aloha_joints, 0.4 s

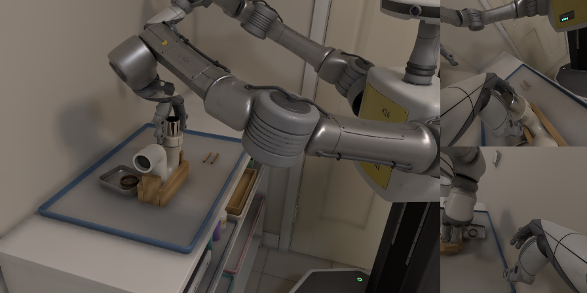R joints 100 63 -63 77 -87 78 -162, 688 -187 281, 0 1 -100, 94 35 0, 53, tips 13 16 134, 26 86 136, 6 86 136, -11 43 72. L joints 97 36 -65 69 130 -86 -62, 659 2 144, 0 0 -100, 50 87 0, 54, tips 13 -15 134, 26 -86 136, 7 -84 135, -11 -46 60. Torso joints 573. Camera 604 825 539, -8 -88 -46, -100 7 4
[1.686, 0.627, -1.140, 1.205, 2.270, -1.509, -1.087, 0.52, 0.013, -0.015, 0.134, 0.026, -0.086, 0.136, 0.007, -0.084, 0.135, -0.011, -0.046, 0.060, 1.738, 1.103, -1.108, 1.336, -1.517, 1.364, -2.827, 0.51, 0.013, 0.016, 0.134, 0.026, 0.086, 0.136, 0.006, 0.086, 0.136, -0.011, 0.043, 0.072, 0.573]

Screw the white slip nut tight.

[1.817, 0.879, -1.455, 1.720, 1.937, -0.862, -0.025, 0.63, 0.012, -0.010, 0.134, 0.026, -0.091, 0.136, 0.007, -0.090, 0.135, -0.011, -0.043, 0.068, 1.736, 1.104, -1.108, 1.337, -1.518, 1.362, -2.828, 0.52, 0.013, 0.016, 0.134, 0.025, 0.085, 0.136, 0.006, 0.086, 0.136, -0.011, 0.043, 0.071, 0.573]
